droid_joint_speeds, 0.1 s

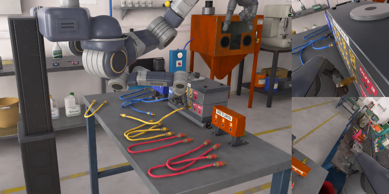R joints -28 103 41 69 -58 -109 -28, 578 -191 1372, 0 0 -100, 100 0 0, 72, tips 15 -12 123, 15 106 124, 6 43 74, -10 40 66, -21 39 60. L joints 17 51 -63 61 1 -94 131, 633 223 931, 41 -1 -91, -1 -100 0, 5, tips 17 -32 125, 16 -59 126, 7 -45 63, -10 -43 56, -22 -42 51. Torso joints 678. Base. Camera -147 -992 1445, 40 87 -31, 91 -42 0

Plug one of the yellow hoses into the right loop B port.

[0.01, 0.00, 0.01, -0.01, 0.00, 0.01, 0.00, 0.25, 0.000, 0.000, 0.000, 0.000, 0.000, 0.000, 0.000, 0.000, 0.000, 0.000, 0.000, 0.000, 0.000, 0.000, 0.000, -0.23, 0.13, 0.13, -0.31, 0.06, -0.06, 0.14, 1.00, 0.006, -0.056, -0.040, 0.015, 0.052, -0.046, 0.000, 0.000, 0.000, 0.000, 0.000, 0.000, 0.000, 0.000, 0.000, 0.000, 0.000, 0.000, 0.00]
